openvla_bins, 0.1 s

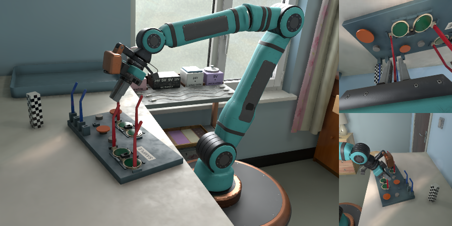R -183 -54 1143, -53 85 1, 56 36 -75, 17. Camera 539, 4 -91 -40

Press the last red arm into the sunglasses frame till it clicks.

128 128 128 128 128 128 41
